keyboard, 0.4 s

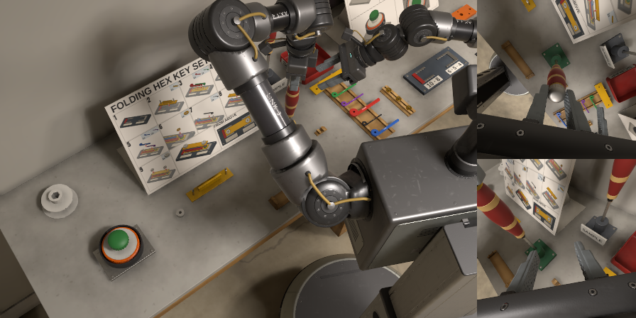R 240 1140 951, -75 66 0, -1 0 100, 55. L 150 1054 864, 0 100 0, 15 0 99, 26. Camera 1359, 0 86 51, 100 0 0

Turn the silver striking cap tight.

L> e48 x26
